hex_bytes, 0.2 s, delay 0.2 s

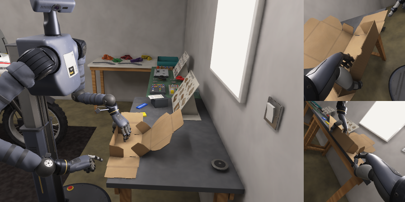R -267 683 816, 41 87 28, 68 -50 53, 0, tips 33 78 94, 29 110 122, 5 40 64, -9 37 59, -22 38 54. L -177 667 1104, -5 100 4, -79 -6 61, 66, tips 15 -9 124, 21 -94 125, 4 -85 125, -12 -82 122, -27 -84 109. Base. Camera 1487, 1 37 93, 100 -2 0

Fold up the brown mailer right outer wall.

8437799636D16D1986FFF800800800800800800800800800800800800800800800800800800800800800565800800800800800800800800800800800800800800800800800800
